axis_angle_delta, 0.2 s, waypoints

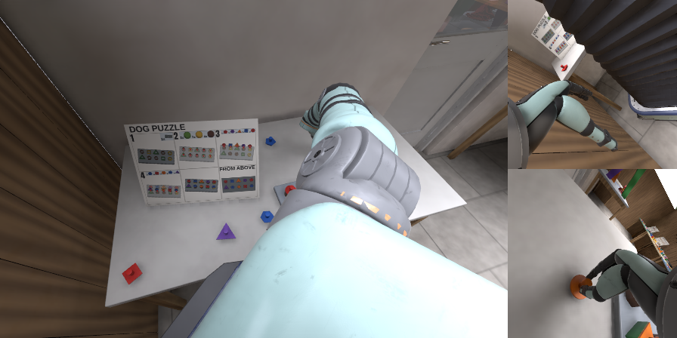R 140 -751 794, 0 0 -100, -80 -60 0, 5, tips 13 25 104, 14 49 105, 6 37 60. L 67 330 815, 0 0 -100, -62 79 0, 81, tips 13 10 103, 18 -89 104, 3 -90 105. Base. Head -55 52. Camera 48 -62 1477, 33 -50 -80, -82 -57 2

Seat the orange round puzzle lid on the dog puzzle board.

right position: 0.0 0.0 0.0; rotation: 0.10 -0.08 -0.99 0.2; gripper: 0.0; thumb: 0.1 1.3 -0.4; index: 0.2 -1.2 -0.4; middle: 0.0 0.0 -0.2
left position: 0.0 0.0 0.0
base: 0.0 0.0 0.0
